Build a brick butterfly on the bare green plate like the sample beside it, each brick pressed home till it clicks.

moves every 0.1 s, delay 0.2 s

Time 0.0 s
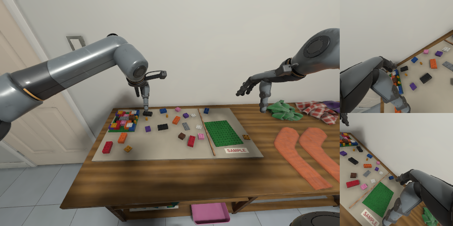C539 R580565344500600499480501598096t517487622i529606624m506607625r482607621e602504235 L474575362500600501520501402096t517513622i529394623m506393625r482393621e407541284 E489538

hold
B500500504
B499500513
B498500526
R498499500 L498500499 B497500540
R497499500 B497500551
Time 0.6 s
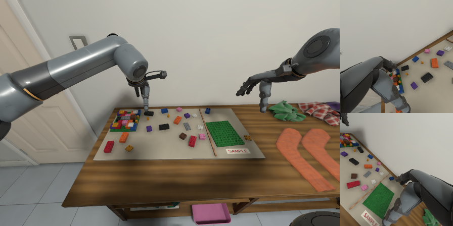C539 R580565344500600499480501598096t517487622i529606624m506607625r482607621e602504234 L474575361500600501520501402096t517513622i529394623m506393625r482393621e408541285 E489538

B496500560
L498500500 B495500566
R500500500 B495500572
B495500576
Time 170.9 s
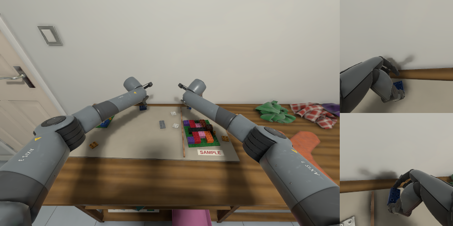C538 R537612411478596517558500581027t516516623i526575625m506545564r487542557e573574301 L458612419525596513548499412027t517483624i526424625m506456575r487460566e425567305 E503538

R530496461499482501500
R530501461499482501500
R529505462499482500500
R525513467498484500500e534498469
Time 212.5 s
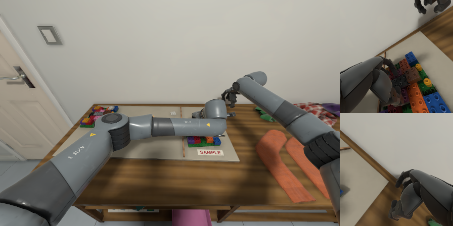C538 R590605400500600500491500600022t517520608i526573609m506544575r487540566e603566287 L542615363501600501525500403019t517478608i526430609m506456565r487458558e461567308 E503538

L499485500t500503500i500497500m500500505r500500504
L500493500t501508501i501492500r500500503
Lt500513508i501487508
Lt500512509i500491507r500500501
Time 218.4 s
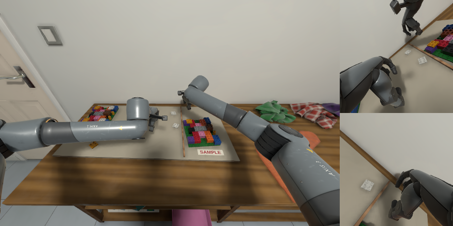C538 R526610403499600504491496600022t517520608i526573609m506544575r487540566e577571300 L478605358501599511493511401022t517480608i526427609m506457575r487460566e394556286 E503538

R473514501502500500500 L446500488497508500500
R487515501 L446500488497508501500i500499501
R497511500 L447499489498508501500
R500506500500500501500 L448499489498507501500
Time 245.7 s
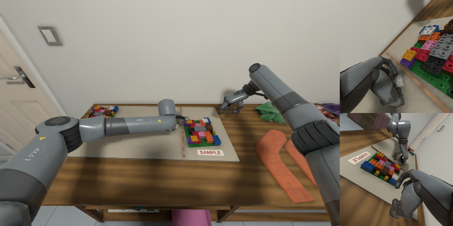C538 R584605378500600500400500509017t517523608i526569609m506544575r487540566e596562293 L510625375500600501474501403021t517480608i526428609m506456575r487460567e424568305 E503538

Lt500498500i500505500
Lt500500499i500503500
Li500502499m500500499r500500499
Lt500498498i500503497m500500497r500500497
Li500503498
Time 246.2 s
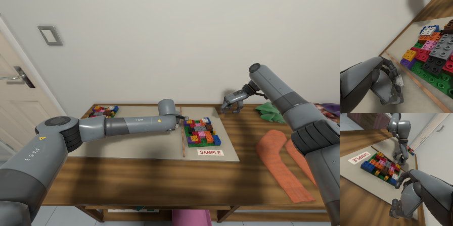C538 R584605378500600500400500509017t517523608i526569609m506544575r487540566e596562293 L509625376500600501474501403015t517476608i526434610m506456575r487460567e424568305 E503538

Lt500496499i499505498m500500497r500500497
Lm500500497r500500497
Lm500500497r500500497
Lm500500497r500500497
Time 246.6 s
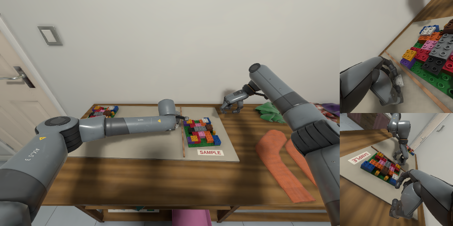C538 R584605378500600500400500509017t517523608i526569609m506544575r487540566e596562293 L509625375500600501474501403014t517476608i526434609m506456571r487460563e424568305 E503538

hold
L500498500m500500497r500499498
L500495500
L500488500e499492501
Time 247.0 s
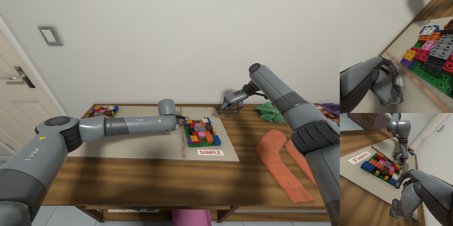C538 R584605378500600500400500509017t517523608i526569609m506544575r487540566e596562293 L509625375500600501474501403014t517476608i526434609m506456568r487460560e424568305 E503538

L500481499m500499498r500499499e499487502
L503471498500502500500
L506466496500505500500
L514468492500509500500
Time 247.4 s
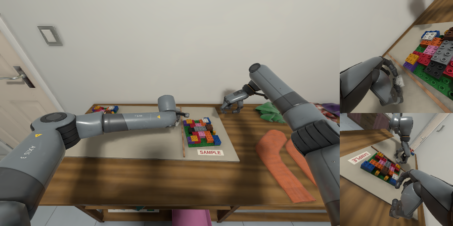C538 R584605378500600500400500509017t517523608i526569609m506544575r487540566e596562293 L510618375500600501474501404014t517476608i526434609m506456565r487458559e424564305 E503538

L522476487500514500500
L527486485500517500500
L528494484500518500500
L528499484499518500500e512496504
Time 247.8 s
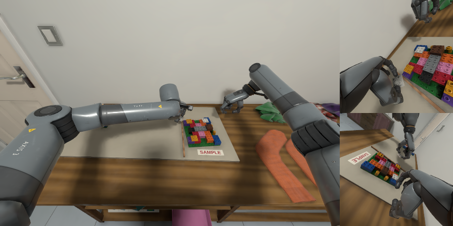C538 R584605378500600500400500509017t517523608i526569609m506544575r487540566e596562293 L517606371500600501458501409015t517476608i526434609m506455565r487458558e424559306 E503538

L528499484499518500500
L528499484500518500500
L528500483500519499500
L528499484500518499500
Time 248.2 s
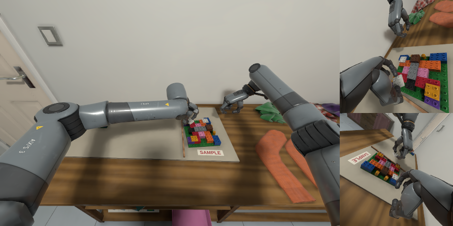C538 R584605378500600500400500509017t517523608i526569609m506544575r487540566e596562293 L528606365500600500438500422015t517476608i526434609m506455565r487458558e429558308 E503538

L528499484500518500500
L528499484500518500500
L528499484499519500500
L528500484499518500500
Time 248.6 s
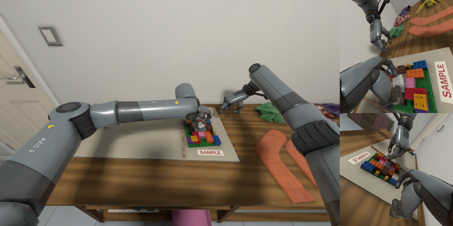C538 R584605378500600500400500509017t517523608i526569609m506544575r487540566e596562293 L542605357500600501416500445015t517476608i526434609m506455565r487458558e436558309 E503538

L527503485500517499500
L522511488500514499500e517503500
L515518491500510500500e515506500
L508520495500506500500
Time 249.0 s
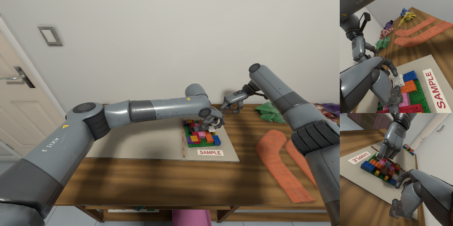C538 R584605378500600500400500509017t517523608i526569609m506544575r487540566e596562293 L553606351500600500405500469015t517476608i526434609m506455565r487458558e446559310 E503538

L502518498
L499512500
L499505500
L500501500
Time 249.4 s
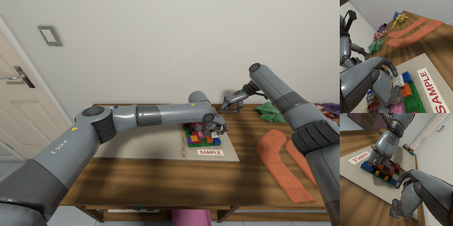C538 R584605378500600500400500509017t517523608i526569609m506544575r487540566e596562293 L556614349500600500403500476015t517476608i526434609m506455565r487458558e450562310 E503538

L500501500
hold
hold
hold
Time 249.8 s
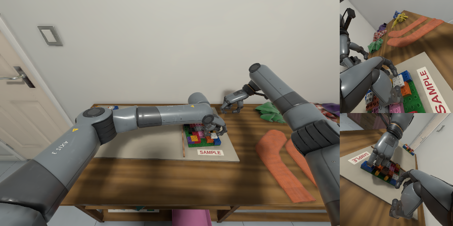C538 R584605378500600500400500509017t517523608i526569609m506544575r487540566e596562293 L556615349500600500403500476015t517476608i526434609m506455565r487458558e450563310 E503538

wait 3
L500501500500499501500
L500503499500498502500
L500504499
L500503499
L500503500
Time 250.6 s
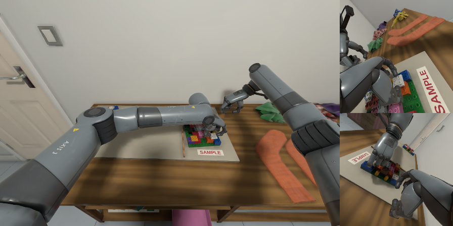C538 R584605378500600500400500509017t517523608i526569609m506544575r487540566e596562293 L556616349498600500403498474015t517476608i526434609m506455565r487458558e450563310 E503538

hold
L500502500
L500502500
hold
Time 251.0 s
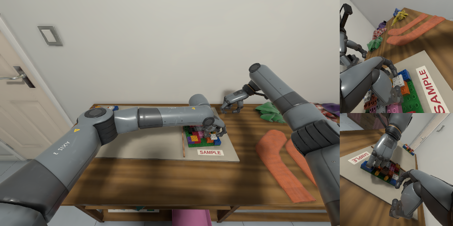C538 R584605378500600500400500509017t517523608i526569609m506544575r487540566e596562293 L556617349498600500403498474015t517476608i526434609m506455565r487458558e451564310 E503538

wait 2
L500504500t502494497i499508497m500500501
L499507500t502490496i499511495
L499509500t502489496i499512495m500500499r500500499
L499511500r500499499
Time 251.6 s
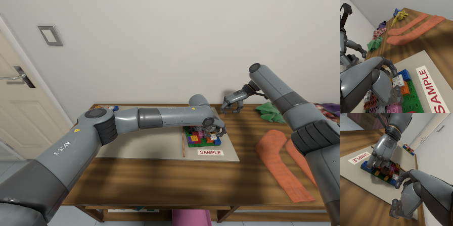C538 R584605378500600500400500509017t517523608i526569609m506544575r487540566e596562293 L557618349499600500403499474015t517476608i526434609m506455565r487458558e451564310 E503538

L499512499
L498514499r500499499
L498514499499500501500
hold
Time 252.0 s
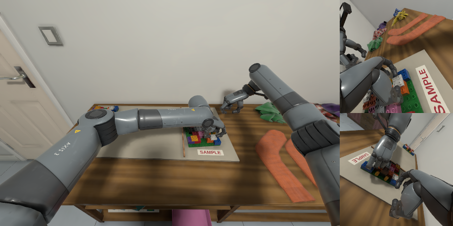C538 R584604378500600500400500509017t517523608i526569609m506544575r487540566e596562294 L557618349499600500403500474015t517476608i526434609m506455564r486457557e451565310 E503538

L499511500
L499507500
L500504500
L500502500
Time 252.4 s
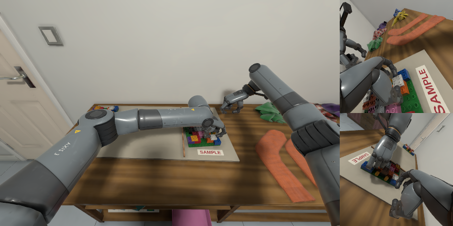C538 R584605378500600500400500509017t517523608i526569609m506544575r487540566e596562294 L557618349499600500403500474015t517476608i526434609m506455564r486457557e451565310 E503538

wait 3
L500501500t501494498i500506498
L500500500t500500499i500501500
Lt500501500i500499500
Lt500502500i500498500
Lt500503500i500497500
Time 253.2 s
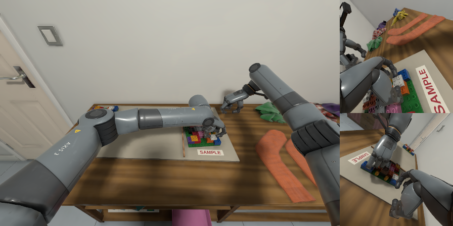C538 R584605378500600500400500509017t517523608i526569609m506544575r487540566e596562293 L556618349499600500403499474015t517476608i526434609m506455564r486457557e451564310 E503538

L499499500t500502500i500497500
Li500497500
Li500497500m500500502r500501501
Lt500499500m500501505r500501505
Li500499500m500500506
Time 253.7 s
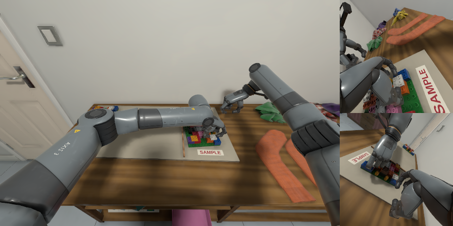C538 R584605378500600500400500509017t517523608i526569609m506544575r487540566e596562293 L556618349498600500403498474019t517479608i526431609m506455564r486457557e451564309 E503538

R500499499 L500499499m500500506r500501505
R503496496 L500494499m500500506r500501505
R508492492 L500487500
R512487487 L500477500t500500499m500500503r500501504e498486501
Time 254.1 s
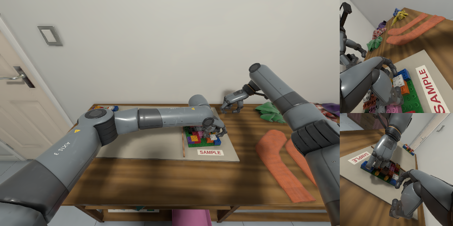C538 R584605378500600500400500509017t517523608i526569609m506544575r487540566e596562293 L556618349498600500403498474019t517478608i526429609m506456570r487458562e451564309 E503538

R515485483 L496471499r500501502
R513486485 L483471498m500500501
R508490490 L469477498
R503495495 L459483498
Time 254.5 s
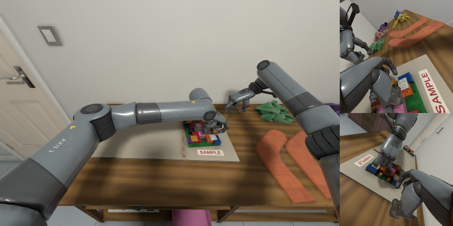C538 R589600373500600500400500509017t517523608i526569609m506544575r487540566e603562288 L556609349499600500403499474019t517478608i526429609m506456574r487460566e449559310 E503538

L454490497
L451493497500500499500e453495490
L450494496
L450494496
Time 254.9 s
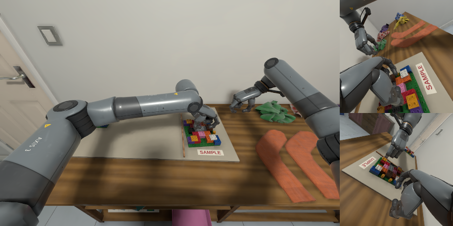C538 R591597370500600500400500509017t517523608i526569609m506544575r487540566e606561286 L542601348499600500403499474019t517478607i526429609m506456575r487460567e434557309 E503538

L449495496
L449495496
L451495497500501500500
L457495497e470493478
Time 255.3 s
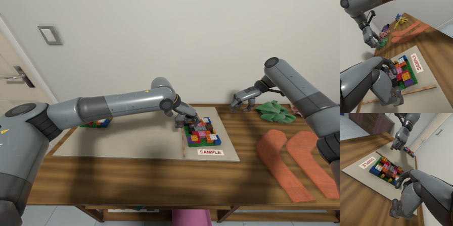C538 R591597370500600500400500509017t517523608i526569609m506544575r487540566e606561286 L521598346500600501403500474019t517478607i526429609m506456575r487460567e414555301 E503538

Re501497499 L464496497e475493480
L474497498e483494485
L484498499
L492500500
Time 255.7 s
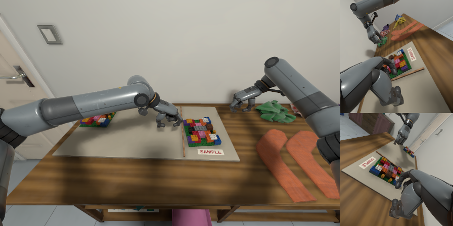C538 R591597370500600500400500509017t517523608i526569609m506544575r487540566e606561286 L499596344500600501403501475019t517478607i526429609m506456575r487460567e400553292 E503538

hold
hold
hold
hold
